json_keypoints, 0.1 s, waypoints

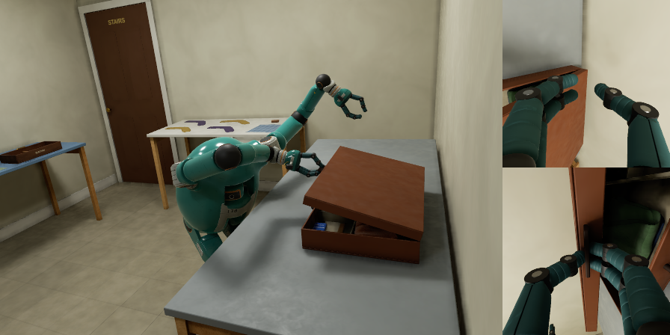R 467 198 1002, 79 55 -27, -24 -14 -96, 0, tips 0 -8 144, 12 10 146, -12 9 147. L 381 587 1148, 66 36 -66, 58 31 75, 21, tips 0 19 145, 12 -19 147, -12 -18 147. Base. Camera 1458 -863 1506, -77 55 -31, 61 79 -10
{"right": {"points": [372.2, 132.0, 1035.3, 469.3, 199.3, 1012.0, 464.6, 196.4, 992.7], "thumb": [0.0, -7.8, 144.1], "index": [11.5, 9.6, 146.0], "middle": [-11.5, 9.3, 146.7]}, "left": {"points": [301.8, 544.0, 1227.7, 392.7, 593.2, 1163.4, 368.9, 580.5, 1132.9], "thumb": [0.0, 19.5, 144.9], "index": [11.5, -18.5, 146.9], "middle": [-11.5, -18.3, 147.0]}, "base": [0.0, 0.0, 0.000]}

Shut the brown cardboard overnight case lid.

{"right": {"points": [369.8, 127.3, 1024.7, 467.6, 194.0, 1002.6, 463.0, 191.3, 983.3], "thumb": [0.0, 11.1, 134.0], "index": [11.5, -6.8, 137.8], "middle": [-11.5, -8.8, 137.4]}, "left": {"points": [302.7, 542.5, 1227.9, 393.9, 592.0, 1164.0, 369.5, 578.9, 1132.8], "thumb": [0.0, 19.5, 145.0], "index": [11.5, -18.6, 147.0], "middle": [-11.5, -18.1, 147.0]}, "base": [0.1, 0.4, -0.001]}
